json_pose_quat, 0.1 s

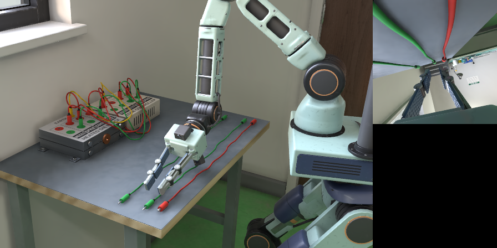R 425 284 43, 30 88 -36, -95 33 1, 27. Base. Camera 200 1249 640, 15 -90 -40, -98 -18 3
{"arm": {"position": [0.425, 0.284, 0.043], "rotation": [0.460, -0.477, 0.672, 0.332], "gripper": 0.027}, "base": [0.000, 0.000, 0.000]}

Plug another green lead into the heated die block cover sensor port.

{"arm": {"position": [0.426, 0.298, 0.035], "rotation": [0.459, -0.478, 0.671, 0.333], "gripper": 0.018}}
